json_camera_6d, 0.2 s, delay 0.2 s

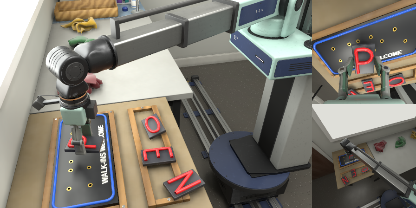R -191 99 757, 1 80 60, 6 -60 80, 55. Camera 1398, -1 -82 -58
{"arm": {"position": [-0.191, 0.099, 0.757], "rotation": [-0.998, -0.032, 0.055, 0.063, -0.598, 0.799], "gripper": 0.055}}

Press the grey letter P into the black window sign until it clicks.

{"arm": {"position": [-0.207, 0.133, 0.750], "rotation": [-0.979, 0.123, -0.161, -0.202, -0.597, 0.776], "gripper": 0.042}}
